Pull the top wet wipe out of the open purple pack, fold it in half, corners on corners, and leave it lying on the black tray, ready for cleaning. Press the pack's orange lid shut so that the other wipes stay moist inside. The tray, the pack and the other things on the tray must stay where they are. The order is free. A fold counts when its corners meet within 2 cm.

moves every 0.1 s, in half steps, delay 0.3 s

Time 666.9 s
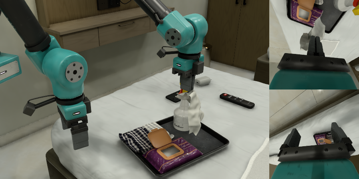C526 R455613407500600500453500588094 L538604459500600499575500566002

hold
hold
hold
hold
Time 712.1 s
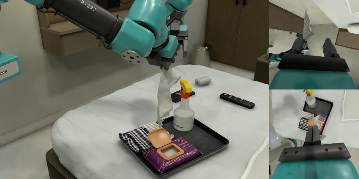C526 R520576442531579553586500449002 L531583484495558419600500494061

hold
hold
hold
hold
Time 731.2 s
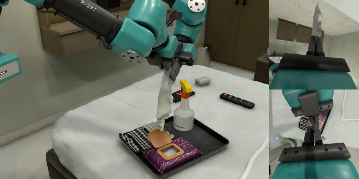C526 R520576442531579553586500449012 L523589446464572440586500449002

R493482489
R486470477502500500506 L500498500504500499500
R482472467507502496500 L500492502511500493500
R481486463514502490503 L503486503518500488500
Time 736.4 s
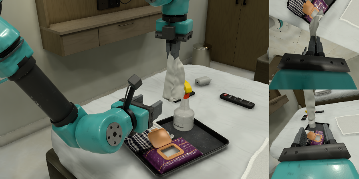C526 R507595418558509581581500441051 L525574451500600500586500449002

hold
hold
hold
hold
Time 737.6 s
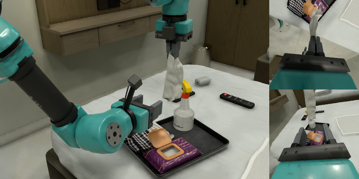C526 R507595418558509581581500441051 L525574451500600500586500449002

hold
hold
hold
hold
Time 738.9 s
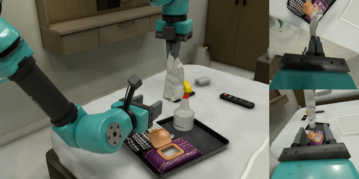C526 R507595418558509581581500441051 L525574451500600500586500449002

hold
R501500504500500500506
R508496519504496499500
R517490535505492497510
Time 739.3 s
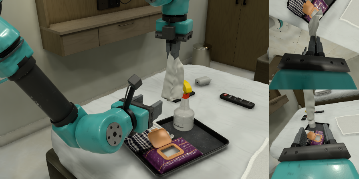C526 R507595418558509581581500441051 L525574451500600500586500449002

R523486544505492495500
R526484549507492494506
R526488551507492496500
R526488551505494497500
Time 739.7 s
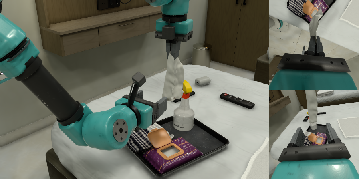C526 R509593423555506583583500445066 L525574451500600501586500449002

R526492547503496497500
R523494544
R523498544
R524498542
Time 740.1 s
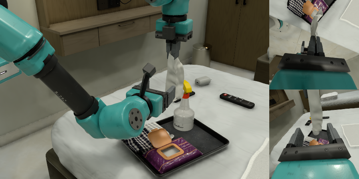C526 R515591434551501586586500449072 L525574451500600501586500449002

R522500540
R518498533
R513498520
hold
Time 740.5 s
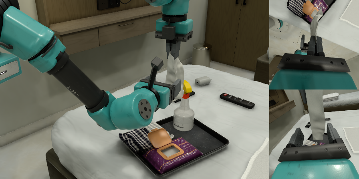C526 R521590444550500586586500450072 L525574451500600500586500449002

hold
R498500500500500500460
R500500500500500500460
R500500500500500500460
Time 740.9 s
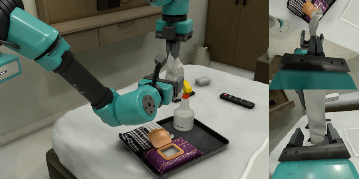C526 R523590447551500586586500449072 L525574451500600500586500449002

R500500500500500500460
R500500500500500500460
hold
hold
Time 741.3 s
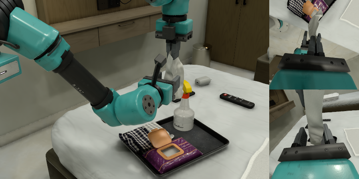C526 R523590447551500586586500449045 L525574451500600500586500449002

hold
hold
R500500500500500500497
hold
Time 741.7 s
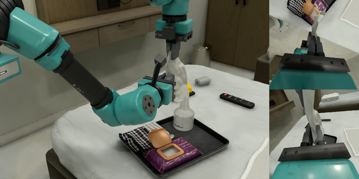C526 R523590447551500586586500449009 L525574451500600500586500449002

R500500500500500500506
hold
hold
hold
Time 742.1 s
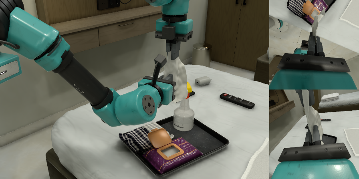C526 R523590447551500586586500449002 L525574451500600500586500449002

hold
hold
R500514502
R503528503
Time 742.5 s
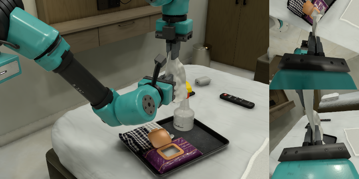C526 R523590447551500586586500449006 L525574451500600500586500449002

R503534505
R503534505
R501534504
R500530502
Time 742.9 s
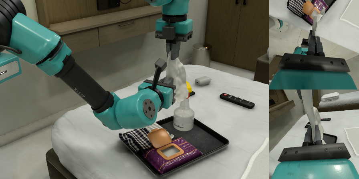C526 R523594448551500586586500449006 L525574451500600500586500449002

R500528502
R500526502
R500524502
R500524502
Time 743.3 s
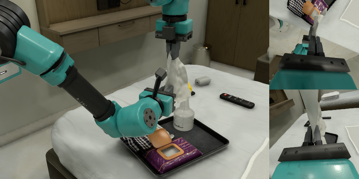C526 R523601449551500586586500449006 L525574451500600500586500449002

R500524502
R500522500
R498522500
R499522502
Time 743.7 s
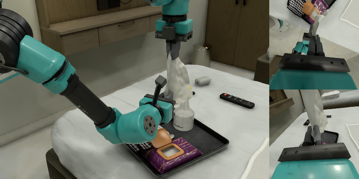C526 R523606449551500586586500449006 L525574451500600500586500449002

R500514502
hold
hold
hold
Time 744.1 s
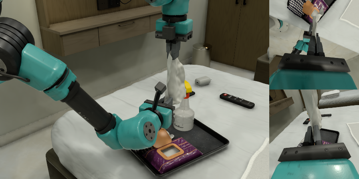C526 R523611450551500586586500449006 L525574451500600500586500449002

hold
hold
hold
hold
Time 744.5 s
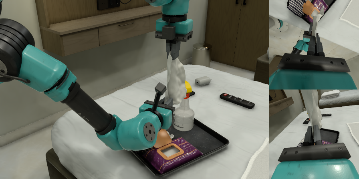C526 R523611450551500586586500449006 L525574451500600500586500449002

hold
R500500500500500500497
hold
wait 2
R500500500503500505500
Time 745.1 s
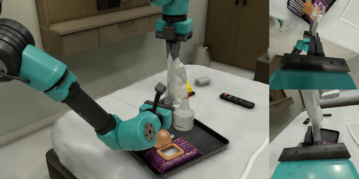C526 R523611450551500586586500449005 L525574451500600500586500449002

R499500502510500516500
R495498503516500525505
R495498503517500529500
R497498503518498531500
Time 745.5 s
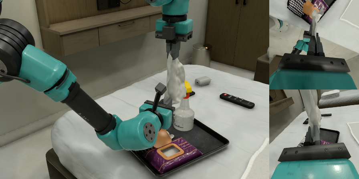C526 R523611450551500586586502449002 L525574451500600500586500449002

R497498503517498529500
R496500501513500522500
R498500500507500511500
R500500500501500504522
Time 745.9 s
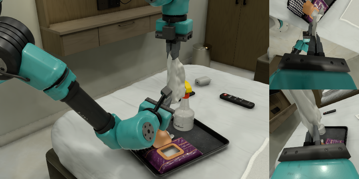C526 R522611450550500586583526452002 L525574451500600500586500449002

R500500500
hold
hold
hold
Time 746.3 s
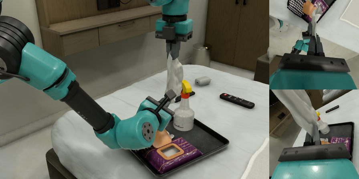C526 R522611450550500587580538454004 L525574451500600500586500449002

hold
R494502491500500500507
R486504475
R478506460500500498515
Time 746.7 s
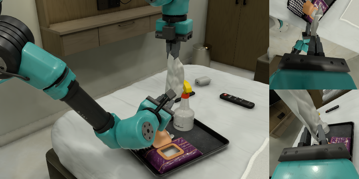C526 R522611451550500587580538453024 L525574451500600500586500449002

R472506451
R471498447496500493516
R470482443490500482500
R470470441484500475500
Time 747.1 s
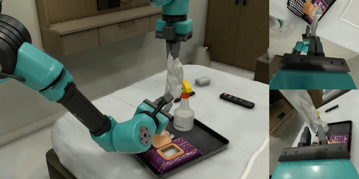C526 R518612444550500586580537453027 L525574451500600500586500449002

R470464441483500471500
R473464445482500469500
R476470452483498473500
R483476465487498480500
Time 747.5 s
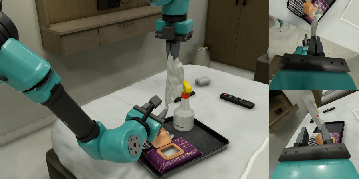C526 R512608433551500586584524451040 L525574451500600500586500449002

R492488483
R500498498500500498500
hold
hold
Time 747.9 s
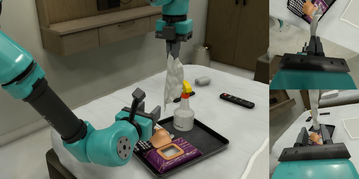C526 R507602423551501586586501449040 L525574451500600500586500449002

hold
hold
R484492492503500505500 L502502501500478500500
R465484482507500513500 L503506503500454500500
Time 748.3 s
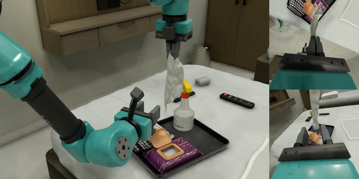C526 R507601423551500586586500449040 L525574451500600500586500449002

R457478475510500516500 L503508505500436500500
R455478474510500518500 L505508505500428500500
R453478474510500518500 L505508503500426500500
R453478474510498518500 L505510503500426500500
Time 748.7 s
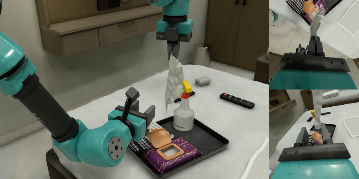C526 R502599420551500586586507449040 L525575451500600501596500471002

R455478474510498518500 L505510505500426500500
R455478474510500516500 L505508503500424500500
R453478474510500516500 L505508503500424500500
R453478474510498518500 L505510505500424500500
